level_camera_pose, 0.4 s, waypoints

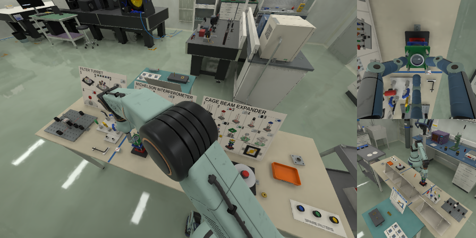R -237 543 328, 1 100 0, -74 1 -67, 40, tips 0 -29 147, 25 14 146, -24 14 146. Base. Camera 699, 0 78 63, 100 0 0
R441636332501600500426501433040t500500500i500500500m500500500 B500500500

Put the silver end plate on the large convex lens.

R460627331501600500419501442080t500480500i517510500m482510500
